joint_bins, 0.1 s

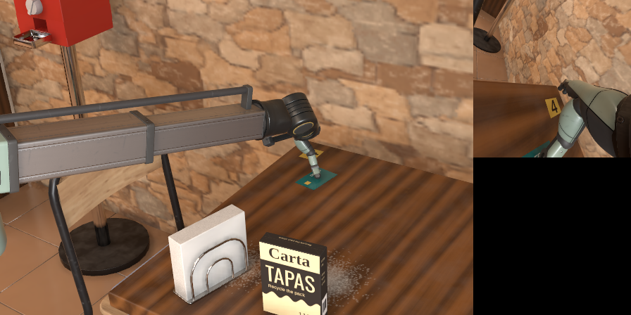R joints -68 80 230 230 38 -49 -85, 329 917 1, 20 27 -94, -63 77 9, 96, tips 14 -37 105, 21 130 107, 4 130 109, -13 131 105. Torso joints 577. Camera 1129 -409 867, -54 69 -48, 81 58 -7

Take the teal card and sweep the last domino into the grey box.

128 128 127 127 129 125 124 255 128 129 127 128 128 128 128 128 128 128 128 128 128
